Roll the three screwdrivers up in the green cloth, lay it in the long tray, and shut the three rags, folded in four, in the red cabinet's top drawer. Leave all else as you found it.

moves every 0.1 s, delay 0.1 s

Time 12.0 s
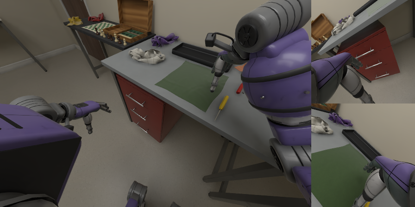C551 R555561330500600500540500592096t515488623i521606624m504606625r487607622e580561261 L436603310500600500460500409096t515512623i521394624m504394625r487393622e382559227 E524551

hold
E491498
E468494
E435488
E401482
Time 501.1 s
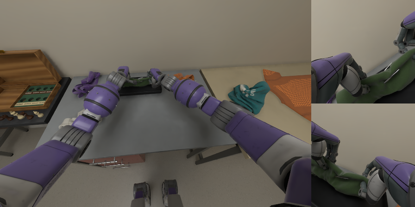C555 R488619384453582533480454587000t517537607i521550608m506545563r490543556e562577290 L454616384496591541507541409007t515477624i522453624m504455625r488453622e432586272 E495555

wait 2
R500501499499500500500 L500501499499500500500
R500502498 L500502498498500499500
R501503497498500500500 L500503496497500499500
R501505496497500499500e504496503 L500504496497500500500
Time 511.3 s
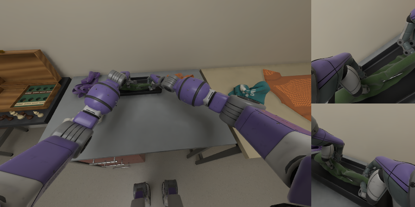C555 R489625373455588512479477595000t517537607i521550608m506545563r490543556e568572292 L455625379498598521508521402007t515477624i522453624m504455625r488453622e433583274 E495555

R500502505497500499500 L500500501497500500500
R501503506497500499500 L500500501496500499500
R501503506496500500500 L500500501496500499500
R502502507496500500500e494489508 L500500500496500500500
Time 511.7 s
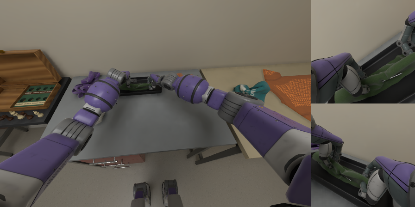C555 R489626374456589508479481596000t517537606i521550608m506545563r490543556e566570294 L455625380499599516508516402007t515476624i522453624m504455625r488453622e433582276 E495555

R501503506496500500500e493489508 L500500501496500500500
R501503506497500500500e493491507 L500500501496500500500
R501503506496500499500 L500501500495500499500
R501502506496501499500 L500500500496500499500
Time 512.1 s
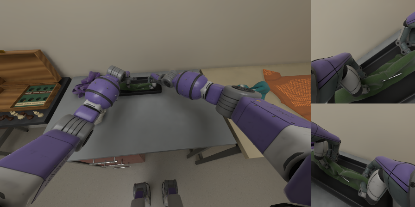C555 R489627377455589503479486597000t517537606i521550608m506545563r490543556e563566297 L455626380499600510508510401007t515476624i522453624m504455625r488453622e434580278 E495555

R500501505 L500500501497500500500
R501502503498500500500 L500500501498500500500
R501501502
L500500500499500500500
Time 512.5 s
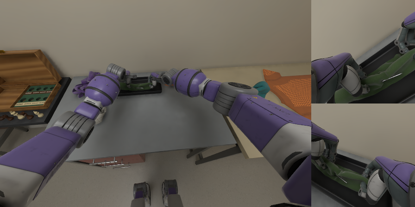C555 R490628379456590500480491597000t517537606i521550608m506545563r490543556e560564299 L455626380500600506508506400007t515476624i522453624m504455625r488453622e435578280 E495555

hold
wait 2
Rr500501500
Rt501503498i500497497m500500502r500500502 Lt501490498i499499500m500495500r499495500
Rt500496499i498506499m500499506r500499505 Lt501500500i500484503m500483502r498480502
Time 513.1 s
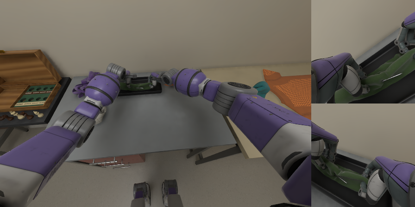C555 R490628379456590500480491597000t517537606i521550608m506545563r490543556e560564299 L455626380500600505508505400007t515476624i522453624m504455625r488453622e436578281 E495555

Rt500491501i497515500m500499510r500499507 Lt500508500i501470502m500474501r498468502
Rt500490500i497517501m500499509r500499505 Lt500511500i500470499m500474500r500478500
Rt500493501i498511501r500499505 Lt500509500i499481497m500484499r502491498
Ri499504500 Lt500504500m500491499r502495498
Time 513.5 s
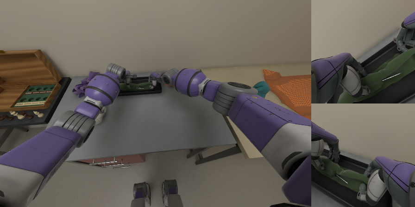C555 R490628379456590500480491597009t517530606i518564608m506543572r490542562e560564299 L455626380500600505508505400038t515482624i522428627m504430626r486425623e436578281 E495555

Rr500499503 Lm500496500
Rt500499500
hold
hold
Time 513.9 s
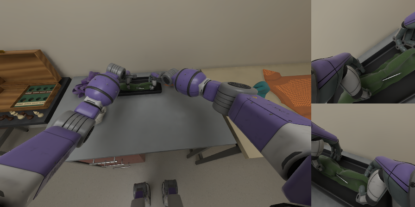C555 R490628379456590500480491597014t517526607i517568608m506543574r490540566e560564299 L455626380500600505508505400050t515486624i521421625m504421625r488420621e436578281 E495555

hold
R501496500 L500497500
R501493500499500500500 L500494499
R502490501 L499491499
R504488501498500499500 L499491498
R505487501 L499490499
